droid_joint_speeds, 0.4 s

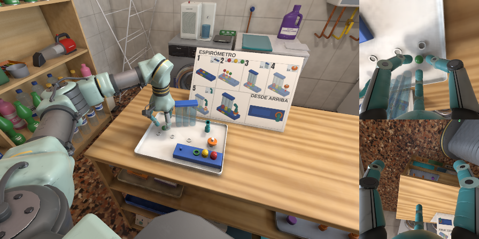R joints -14 120 22 100 -96 109 74, 390 -460 249, 0 0 -100, 0 100 0, 142, tips 0 -82 147, 71 41 147, -71 41 147. L joints 75 58 -70 95 -139 121 113, 499 383 42, 0 0 -100, -50 86 0, 33, tips 0 25 147, 21 -12 146, -21 -12 147. Torso joints 319. Base. Head 33 41. Camera 96 45 513, 64 41 -65, 54 -84 0

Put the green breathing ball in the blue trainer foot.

[0.00, 0.00, 0.00, 0.00, 0.00, 0.00, 0.00, 0.00, 0.000, 0.000, 0.000, 0.000, 0.000, 0.000, 0.000, 0.000, 0.000, -0.07, -0.01, 0.02, -0.01, -0.01, -0.07, 0.04, 0.77, 0.000, 0.000, 0.000, 0.000, 0.000, 0.000, 0.000, 0.000, 0.000, 0.000, 0.000, 0.000, 0.000, 0.00, 0.00]
